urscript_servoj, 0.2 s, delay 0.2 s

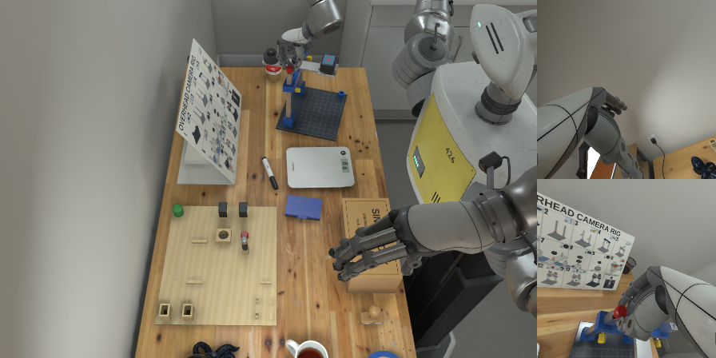R joints 98 136 -118 126 -122 54 -113, 325 -586 270, -1 2 -100, 71 -71 -2, 13, tips 15 30 133, 26 63 135, 7 55 134, -11 47 60. L joints 62 106 5 133 -87 88 -122, 384 287 659, 49 3 -87, -87 -1 -49, 104, tips 9 10 133, 25 -112 135, 6 -113 135, -11 -113 131. Torso joints 925. Base. Camera 571 541 1229, -9 -58 -81, -99 16 0
servoj([1.7055, 2.3728, -2.0522, 2.2032, -2.1317, 0.9354, -1.9792]) # right
rq_move(224) # right
set_thumb([0.015, 0.030, 0.133]) # right
set_index([0.026, 0.063, 0.135]) # right
set_middle([0.007, 0.055, 0.134]) # right
set_ring([-0.011, 0.047, 0.060]) # right
servoj([1.0836, 1.8484, 0.0836, 2.3167, -1.5225, 1.5289, -2.1334]) # left
rq_move(0) # left
set_thumb([0.009, 0.010, 0.133]) # left
set_index([0.025, -0.112, 0.135]) # left
set_middle([0.006, -0.113, 0.135]) # left
set_ring([-0.011, -0.113, 0.131]) # left
set_torso([0.925])
set_base([0.000, 0.000, 0.0000])

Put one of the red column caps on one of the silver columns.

servoj([1.7032, 2.3634, -2.0725, 2.2046, -2.1548, 0.9235, -1.9551]) # right
rq_move(254) # right
set_thumb([0.009, 0.050, 0.126]) # right
set_index([0.023, 0.049, 0.129]) # right
set_middle([0.006, 0.050, 0.131]) # right
set_ring([-0.011, 0.046, 0.060]) # right
servoj([1.0825, 1.8474, 0.0854, 2.3167, -1.5229, 1.5302, -2.1334]) # left
set_base([0.000, 0.000, -0.0001])
